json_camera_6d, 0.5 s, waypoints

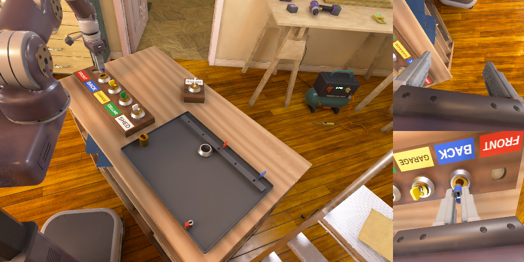R -429 -294 1044, -7 66 75, -67 -58 45, 14. L -633 -218 729, -7 65 76, -99 4 -13, 94. Base. Camera 1555, 7 -65 -76
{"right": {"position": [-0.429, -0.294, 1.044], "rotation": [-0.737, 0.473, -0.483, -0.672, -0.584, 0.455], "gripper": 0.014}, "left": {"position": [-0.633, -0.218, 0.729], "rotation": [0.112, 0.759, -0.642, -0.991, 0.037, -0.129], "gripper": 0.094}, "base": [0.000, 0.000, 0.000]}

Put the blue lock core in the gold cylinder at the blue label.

{"right": {"position": [-0.432, -0.288, 1.055], "rotation": [-0.739, 0.475, -0.479, -0.670, -0.590, 0.450], "gripper": 0.006}, "left": {"position": [-0.633, -0.218, 0.728], "rotation": [0.112, 0.759, -0.641, -0.991, 0.037, -0.129], "gripper": 0.094}, "base": [0.000, 0.000, 0.000]}
